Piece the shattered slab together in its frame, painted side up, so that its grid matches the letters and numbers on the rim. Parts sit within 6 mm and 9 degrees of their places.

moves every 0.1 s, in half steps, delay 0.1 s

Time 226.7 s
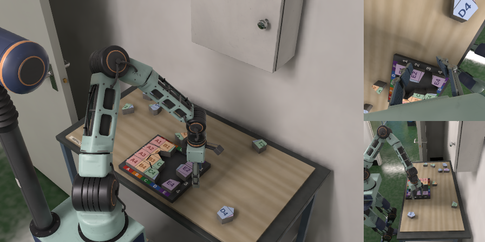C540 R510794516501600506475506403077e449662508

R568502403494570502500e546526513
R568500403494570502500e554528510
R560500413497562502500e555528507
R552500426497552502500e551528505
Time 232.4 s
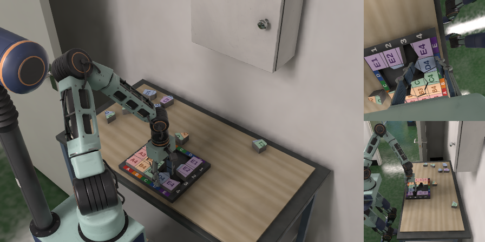C540 R475801527499600500436500423062e418666511

hold
hold
hold
hold
R501480502
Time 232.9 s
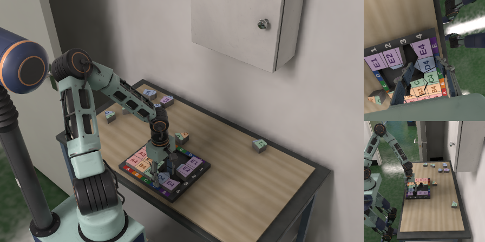C540 R475801527499600500436499423069e418666511

R503462508e482488483
R510464529500504500500
R516476557500510500493
R526488588500514500500
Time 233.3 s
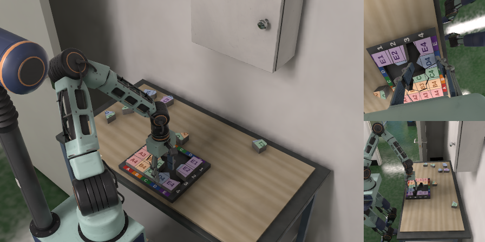C540 R476794531499600500434500425069e415666510

R534498611500518500500
R538502624500520500500e516568554
R538502624502520499500e522570552
R539502625502520499500e533570547
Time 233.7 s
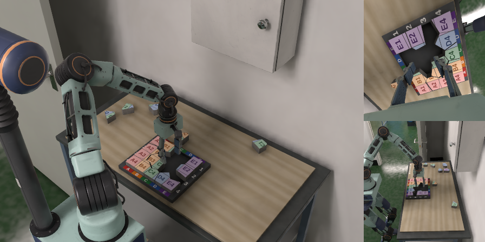C540 R483793556499600499424499435062e419680521

R537502622503520501500e545568543
R533502610503518501500
R528500594504514499500
R519500562504510499500
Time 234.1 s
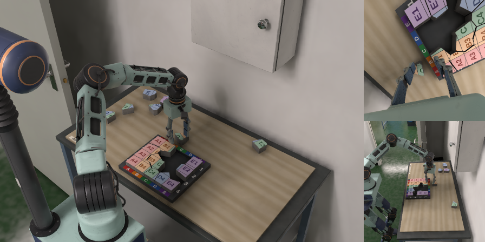C540 R491794580500600498416499446062e429694529

R510500534
hold
R502500503
R501500502502500499500
